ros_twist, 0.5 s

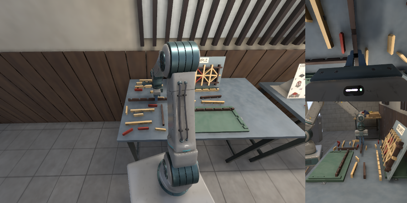R 543 -62 45, 0 0 -100, 97 -24 0, 11. Base. Camera 0 127 622, 66 -19 -73, -28 -96 0

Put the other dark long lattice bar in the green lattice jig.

twist: {linear: {x: -0.117, y: -0.103, z: 0.053}, angular: {x: -0.02, y: 0.00, z: -0.02}}
gripper: {position: 0.000}
cmd_vel: {linear: {x: 0.000, y: 0.000}, angular: {z: 0.000}}
